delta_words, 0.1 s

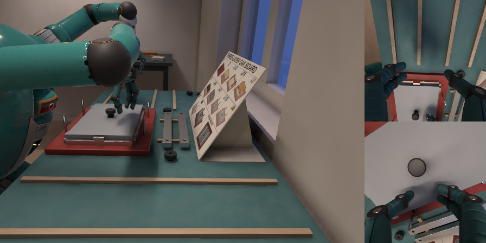R -184 267 801, -2 100 0, 35 1 94, 42, tips 0 -30 145, 12 30 146, -12 30 146. L -217 194 1080, 1 100 0, 100 -1 4, 72, tips 0 45 146, 12 -44 147, -12 -44 147. Base. Camera 1178, 1 36 93, 100 -4 0

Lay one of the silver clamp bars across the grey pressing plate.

R right 49 down 7 cw 23 tipright 1 close 1t500500500i500500500m500500500 L right 0 open 1t500500500i500500500m500500500 B500500500
